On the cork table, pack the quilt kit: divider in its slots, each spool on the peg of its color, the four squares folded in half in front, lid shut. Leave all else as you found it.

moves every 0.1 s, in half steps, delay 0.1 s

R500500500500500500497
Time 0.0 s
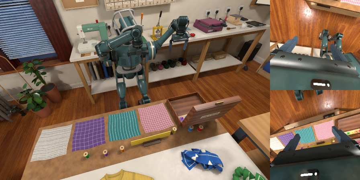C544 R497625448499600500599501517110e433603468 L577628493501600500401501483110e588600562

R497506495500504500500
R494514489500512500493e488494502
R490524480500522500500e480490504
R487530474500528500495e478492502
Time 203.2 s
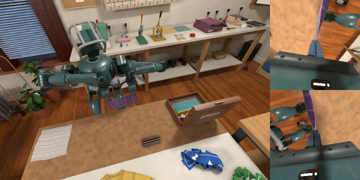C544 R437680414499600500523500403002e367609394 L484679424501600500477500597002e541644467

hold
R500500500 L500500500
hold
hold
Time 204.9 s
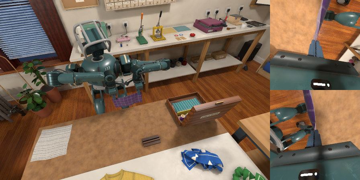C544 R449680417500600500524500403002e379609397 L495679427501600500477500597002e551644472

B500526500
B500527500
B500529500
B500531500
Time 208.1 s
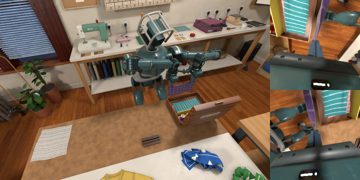C544 R560680443499600500524500403002e489609423 L606679453501600500477500597002e661644498

B500510500
B500507500
B500505500
hold
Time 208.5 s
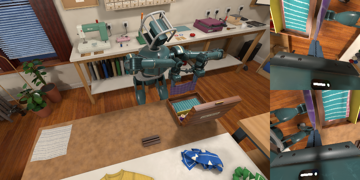C544 R564680444499600500524500403002e494609424 L611679454501600500477500597002e666644499

hold
hold
hold
hold
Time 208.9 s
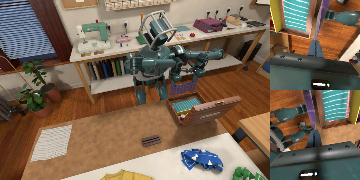C544 R565680444500600500524500403002e494609424 L611679455501600500477500597002e666644499

R498506498 L500506500
R498512498 L498514500
R495518497 L496524499
R495524495 L496530499
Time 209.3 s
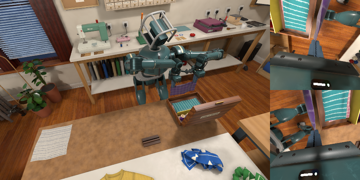C544 R564682444500600500524500403002e494609424 L611681455501600500477500597002e666645500

R496524491 L497530495500498502500
R497522484 L500528488
R501518473 L504520477
R506514466 L506514466
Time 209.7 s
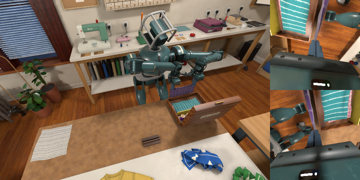C544 R563687442499600500524500403002e494612422 L610687453500600500476500597002e666647499

R509512462 L509512462
R509512462 L509512464
R509514464 L509514464
R509518465 L507520466
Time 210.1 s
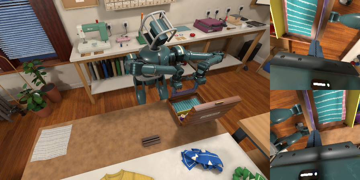C544 R565690433499600500524500403002e494615420 L612690445500600501476500597002e666648495

R508524468 L508524468
R506528470 L506528470
R505530475 L507528474
R507530474 L507530474
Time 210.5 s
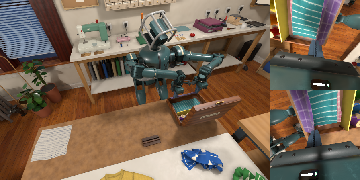C544 R567695427499600500524500403002e495620418 L614695438500600501476500597002e665650491

R507530474 L507530474
R505530475 L506530476
R506530476 L506530476
R506530478 L506530478e496502489
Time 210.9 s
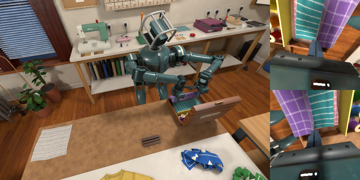C544 R568702421499600500524500403002e497624417 L615702432500600500476500597002e664653489

R504528481e505514497 L506528480
R504528479e505512497 L504526481
R506524476 L504526479
R506522478 L506522476
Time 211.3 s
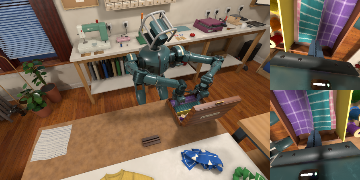C544 R570708416500600500524500403002e498628416 L617708428500600500476500597002e663654486

R504514477 L506514476
R504508477 L506508476
R506506476 L506506476
R506506476 L506504476
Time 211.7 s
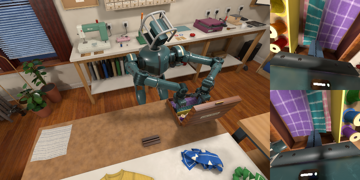C544 R571711411500600500524500403002e500631415 L618711422500600500476500597002e661655483

R506506476 L506504476
R506504478 L506504478
R505502483 L505504483
R504502487 L502504487
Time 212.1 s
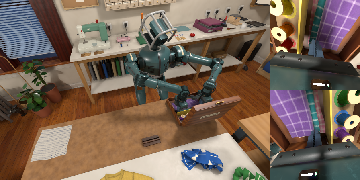C544 R572712406500600500524500403002e501634415 L619712418500600500476500597002e660656480

L501502494
hold
R500500500
hold
R500500500500500500522 L500500500500500500522
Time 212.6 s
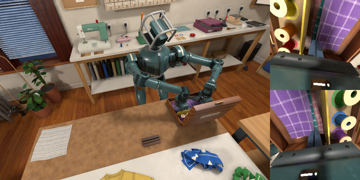C544 R572713405500600500524500403002e502634415 L619713416501600500476500597002e659656479

R500500500
hold
hold
hold
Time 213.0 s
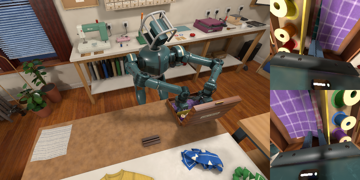C544 R572713405500600500524500403024e502634415 L619713416501600500476500597002e659656479

hold
hold
hold
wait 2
R500494500 L500494500
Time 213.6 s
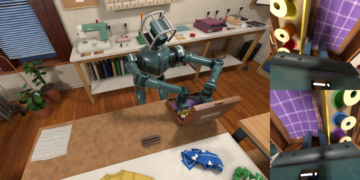C544 R572713405500600500524500403024e502634415 L619713416501600500476500597024e659656479

R500488500 L500486500
R500480500 L500478500
R500474500 L500476500
R500472500 L500474500
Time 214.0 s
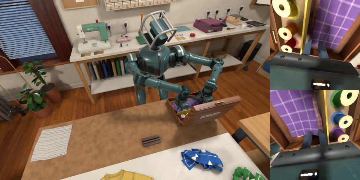C544 R573709405500600500524500403024e501633415 L619709416501600500476500597024e659655479

R500472502500500500504 L500472500500500500504
R499468504 L498466502
R499460504500500500511 L499460506500500500508
R497454507 L498454509
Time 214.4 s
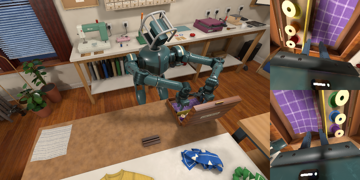C544 R572702406500600500524500403032e500630416 L619702417501600500476500597033e659653479

R498452511500500500504 L498452509500500500504
R498460509 L498460509
R499470506 L499470506
L498484502
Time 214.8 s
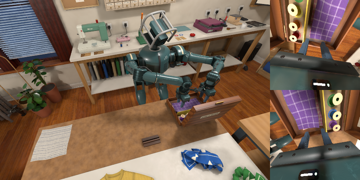C544 R572693407500600499524499403040e499625417 L619693419501600500476500597040e660650479

R500496500
hold
hold
R481500498 L483502497
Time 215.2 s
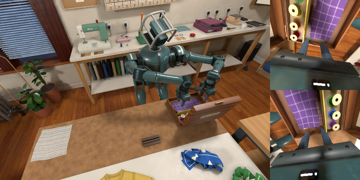C544 R572692408500600500524500403040e499624417 L619692419501600500476500597040e660649479

R462502491e464490495 L462502491
R438502486e444488493 L438502486
R423502483502500500503e427492492 L423502483500500500503
R416502480 L417502482
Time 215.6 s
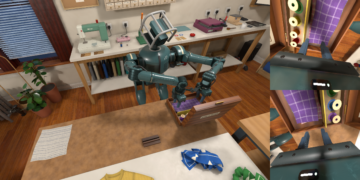C544 R562692405500600500524500403040e491622416 L609692416501600500476500597041e657649474

R417502482 L417502482
R417502482 L417504482e450494443
R419502482 L417504482e451494449
R416504480 L417506482e445498448
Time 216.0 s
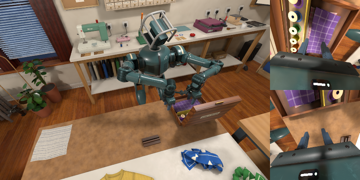C544 R544692401500600500524500403043e474622416 L590693412501600500476500597043e647649462

R421508481 L421508483e446502454
R423508481 L421510483e442502456
R425510482 L425510482e443504460
R425510482 L427510484e442504465
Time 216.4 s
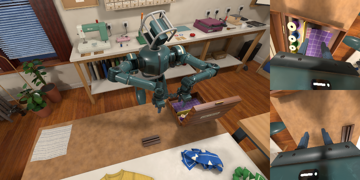C544 R526694397500600501524501403043e458623418 L573695408501600500476500597043e635648451

R425512482 L425514484e440504467
R427514482 L427516484e437504470
R429512482 L429512483e435502472
R442512487 L442510487
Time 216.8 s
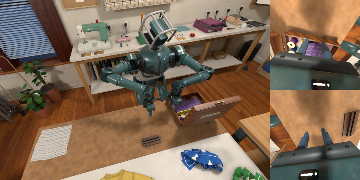C544 R510697393500600501524501403043e444626422 L557698404501600500476500597043e622649443

R462508491 L460508492
R481504496 L481506496
L495502497500500500500
hold
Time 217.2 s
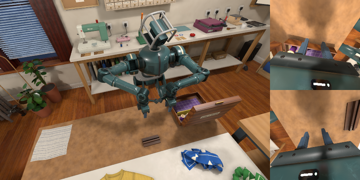C544 R503698391500600501524501403043e438629426 L549699402501600500476500597043e613650440

R500500500
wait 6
B500498500
B500496500
L500498500 B500494500
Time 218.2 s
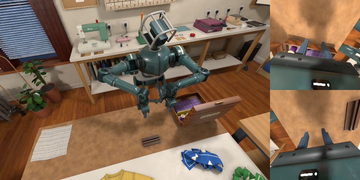C544 R503698391500600501524501403043e437629426 L549699402501600500476500597043e613650440

B500493500
B500491500
B500489500
B500488500
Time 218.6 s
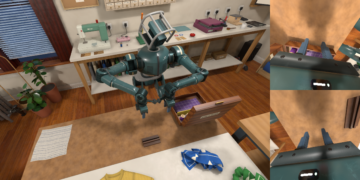C544 R500698390500600501524501403043e434629425 L546699402501600500476500597043e610650439

B500486500
B500484500
B500483500
B500481500
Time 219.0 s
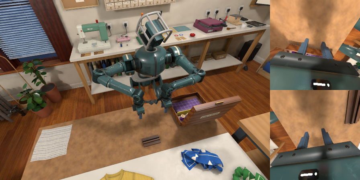C544 R494698389500600501524501403043e428629424 L540699400501600500476500597043e604650438

B500479500
B500478500
B500476500
B500475500
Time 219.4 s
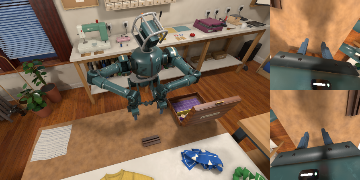C544 R485698387500600501524501403043e420629421 L532699398501600500476500597043e595650436

B501473500
B501472500
B500471500
B500470500
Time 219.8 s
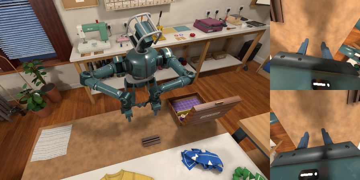C544 R473698384500600501524501403043e408629418 L520699395501600500476500597043e584650433

B500468500
B500467501
B500466501
B500465500
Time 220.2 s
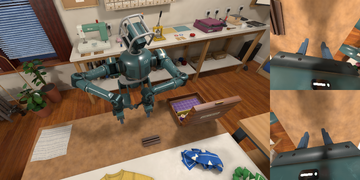C544 R460698381500600501524501403043e395629415 L507699392501600500476500597043e570650430

B500465500
B500464500
B500463500
B500462500
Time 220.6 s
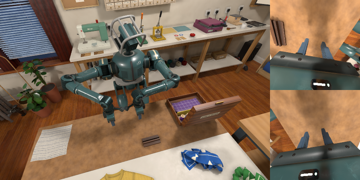C544 R445698377500600501525501403043e380629412 L492699388501600500476500597043e555650426

B501462500
B501461500
B500460500
B500460500
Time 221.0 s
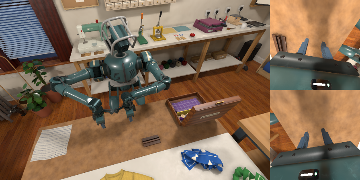C544 R429698373500600501525501403043e363629407 L475699384501600500476500597043e539650422

B500460500
B500460500
B500460500
B500459500
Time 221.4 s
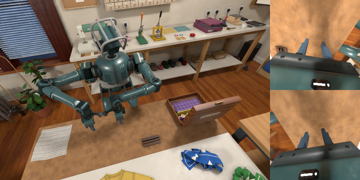C544 R411698369500600501525501403043e346629403 L458699380501600500476500597043e522650418

B500459500
B500460500
B501461500
B501460501
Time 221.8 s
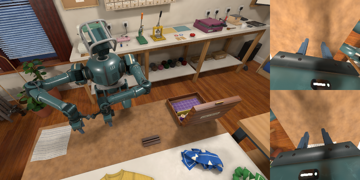C544 R394698365500600501524501403043e329629399 L441699376501600500476500597043e504650414

B500461501
B500461500
B500461500
B500462500
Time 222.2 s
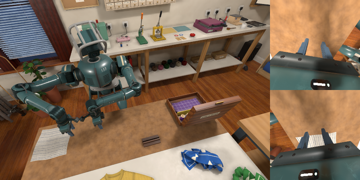C544 R377698361500600501525501403043e312629395 L424699372501600500476500597043e487650410

B500463500
B500464500
B500464500
B500465500
